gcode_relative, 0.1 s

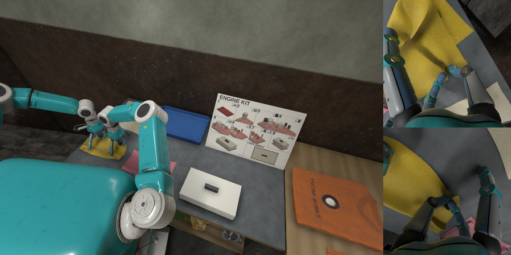R 452 54 15, 0 0 -100, -25 -97 0, 0, tips 0 -3 124, 75 0 122, 0 10 124, -75 0 122. L 485 181 14, 1 0 -100, 17 99 1, 8, tips 0 10 124, 96 0 108, 0 -11 123, -92 0 112. Base. Camera -98 -379 782, 69 6 -72, 11 -99 3

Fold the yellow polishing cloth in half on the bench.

T2 G91 G1 X-0.4 Y-0.6 Z0.0 A0.0 B0.0 C0.0 S0.0
T2 M100 (thumb) 0.0 -1.5 -0.3
T2 M100 (middle) 0.0 1.1 0.0
